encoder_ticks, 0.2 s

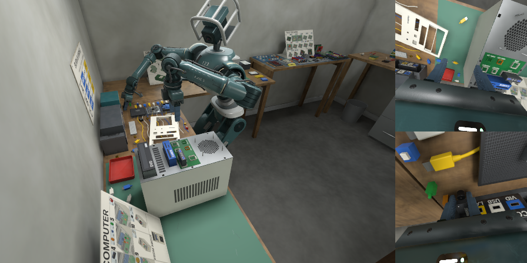R joints 93 43 -123 80 -102 41 -133, 601 -297 17, 41 0 -91, -1 100 0, 26. L joints 128 71 -104 100 107 -110 31, 399 390 325, 0 0 -100, -1 100 0, 64. Torso joints 342. Base. Camera 572 1063 759, -30 -74 -60, -93 37 2
3103,2533,645,2955,890,2514,533,26,3510,2852,860,3182,3261,801,2397,64,342,0,0,2048

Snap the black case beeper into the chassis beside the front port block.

3103,2533,645,2955,891,2514,532,8,3510,2852,860,3182,3261,801,2397,64,342,0,0,2048
